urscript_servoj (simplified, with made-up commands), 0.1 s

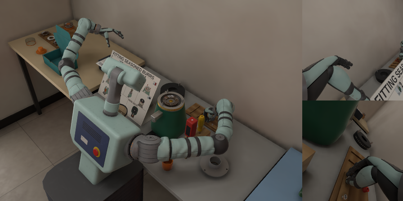R joints 89 60 -68 74 134 -69 -31, 649 -185 27, 0 0 -100, 27 96 0, 1, tips 12 33 104, 21 47 105, 5 46 105. L joints 42 91 15 66 159 -98 15, 538 484 313, 14 -60 -79, -89 27 -36, 81, tips 13 10 103, 18 -89 104, 3 -89 105. Torso joints 106. Base. Camera -411 -784 1193, 53 53 -66, 71 -70 1
right: servoj([1.5465, 1.0541, -1.1789, 1.2873, 2.3468, -1.2121, -0.5434])
right: rq_move(253)
right: set_thumb([0.012, 0.033, 0.104])
right: set_index([0.021, 0.047, 0.105])
right: set_middle([0.005, 0.046, 0.105])
left: servoj([0.7302, 1.5882, 0.2648, 1.1522, 2.7686, -1.7189, 0.2671])
left: rq_move(0)
left: set_thumb([0.013, 0.010, 0.103])
left: set_index([0.018, -0.089, 0.104])
left: set_middle([0.003, -0.089, 0.105])
set_torso([0.106])
set_base([0.000, 0.000, 0.0000])

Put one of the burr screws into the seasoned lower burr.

right: servoj([1.5559, 1.0593, -1.1754, 1.2893, 2.3536, -1.2248, -0.5339])
right: rq_move(255)
right: set_thumb([0.013, 0.038, 0.102])
right: set_index([0.019, 0.045, 0.105])
right: set_middle([0.005, 0.045, 0.105])
left: servoj([0.7292, 1.5884, 0.2658, 1.1525, 2.7688, -1.7189, 0.2672])
set_base([0.000, 0.000, -0.0001])
